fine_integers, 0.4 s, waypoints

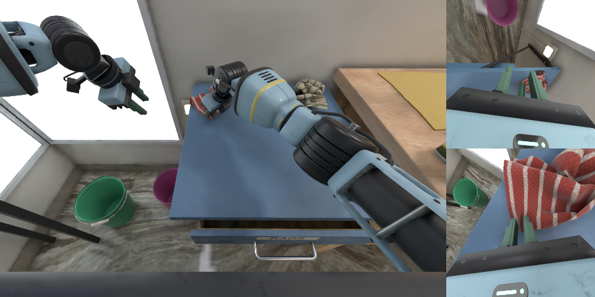R 721 49 137, 34 34 -88, 71 -71 0, 13. L 622 236 250, 37 -18 -91, 93 1 37, 35. Base. Head 0 52. Camera 206 0 571, 62 0 -79, 0 -100 0
72082,4875,13747,-26520,-10964,-6799,1345,62198,23581,25033,19611,19139,2016,3500,0,0,0,0,9062

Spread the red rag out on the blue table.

72111,4775,13352,-26567,-10976,-6635,419,62243,23595,25013,19611,19143,2012,3500,-5,-5,1,0,9055
